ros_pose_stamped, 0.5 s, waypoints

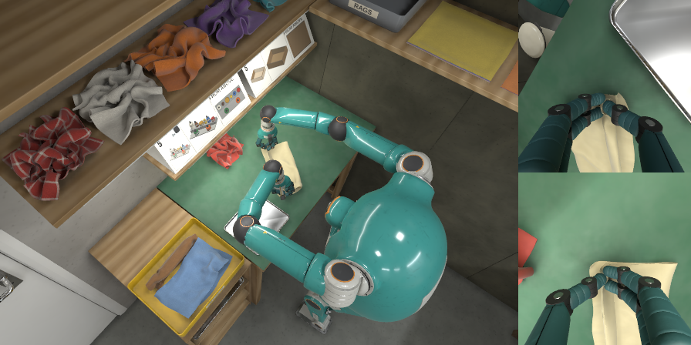R 622 -209 25, 0 1 -100, -57 -82 -1, 0, tips 0 -6 143, 12 6 145, -12 6 145. L 413 -68 26, -16 -23 -96, 68 67 -28, 0, tips 0 6 143, 12 -7 145, -12 -8 146. Base. Camera 65 584 1422, 31 -41 -86, -79 -62 1
right_pose: {position: {x: 0.6217, y: -0.2089, z: 0.0247}, orientation: {x: -0.954, y: 0.299, z: 0.002, w: 0.003}}
right_gripper: {position: 0.0000}
right_thumb: {thumb_x: 0.0000, thumb_y: -0.0059, thumb_z: 0.1431}
right_index: {index_x: 0.0115, index_y: 0.0059, index_z: 0.1446}
right_middle: {middle_x: -0.0115, middle_y: 0.0064, middle_z: 0.1451}
left_pose: {position: {x: 0.4130, y: -0.0684, z: 0.0263}, orientation: {x: -0.379, y: -0.915, z: 0.139, w: 0.030}}
left_gripper: {position: 0.0000}
left_thumb: {thumb_x: 0.0000, thumb_y: 0.0055, thumb_z: 0.1434}
left_index: {index_x: 0.0115, index_y: -0.0072, index_z: 0.1453}
left_middle: {middle_x: -0.0115, middle_y: -0.0081, middle_z: 0.1457}
base: {forward: 0.0000, left: 0.0000, turn_left: 0.000}

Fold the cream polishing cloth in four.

right_pose: {position: {x: 0.6192, y: -0.2109, z: 0.0233}, orientation: {x: -0.954, y: 0.299, z: 0.002, w: 0.003}}
right_thumb: {thumb_x: 0.0000, thumb_y: -0.0039, thumb_z: 0.1421}
right_index: {index_x: 0.0115, index_y: 0.0049, index_z: 0.1446}
right_middle: {middle_x: -0.0115, middle_y: 0.0044, middle_z: 0.1441}
left_pose: {position: {x: 0.4123, y: -0.0718, z: 0.0256}, orientation: {x: -0.378, y: -0.915, z: 0.138, w: 0.030}}
left_thumb: {thumb_x: 0.0000, thumb_y: 0.0026, thumb_z: 0.1414}
left_index: {index_x: 0.0115, index_y: -0.0042, index_z: 0.1433}
left_middle: {middle_x: -0.0115, middle_y: -0.0041, middle_z: 0.1437}
base: {forward: 0.0000, left: 0.0001, turn_left: 0.000}
